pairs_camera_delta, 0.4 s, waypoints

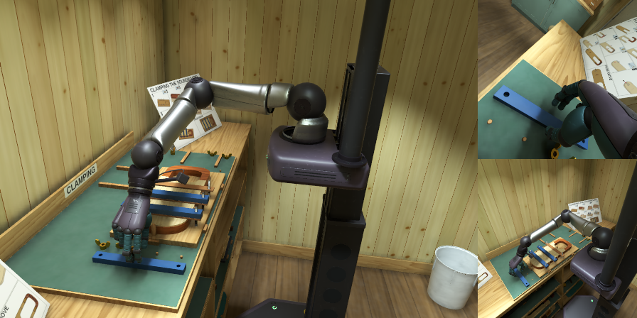R -244 226 904, -5 91 41, -15 40 -91, 38, tips 15 20 124, 24 73 125, 6 74 126, -10 40 66, -22 39 59. Base. Camera 647, 5 -91 -41

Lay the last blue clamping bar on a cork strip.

position x=+0 y=+28 z=+13 rotation rx=+0.0 ry=-0.1 rz=-0.1 grip=+1 thumb thumb_x=+0 thumb_y=+0 thumb_z=+0 index index_x=+0 index_y=+0 index_z=+0 middle middle_x=+0 middle_y=-1 middle_z=+0 ring ring_x=+0 ring_y=+0 ring_z=+0 little little_x=+0 little_y=+0 little_z=+0
